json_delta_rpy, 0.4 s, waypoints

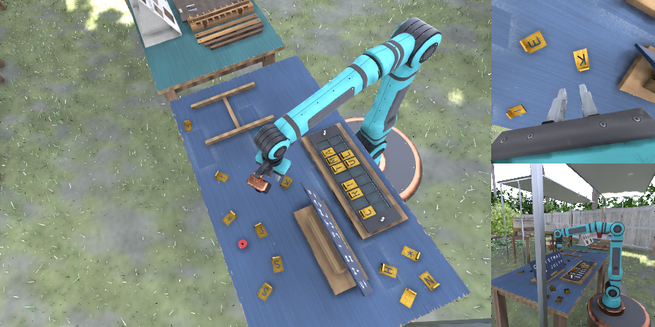R 609 -37 947, -1 1 -100, -34 94 1, 24. Base. Camera 905 352 1918, -22 -44 -87, -80 60 -10

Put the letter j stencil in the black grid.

{"arm": {"position": {"x": 144.0, "y": 84.6, "z": -34.6}, "rotation": {"roll": -0.2, "pitch": -0.5, "yaw": -28.9}}, "base": {"forward": 0.1, "left": 0.1, "turn_left": 0.0}}
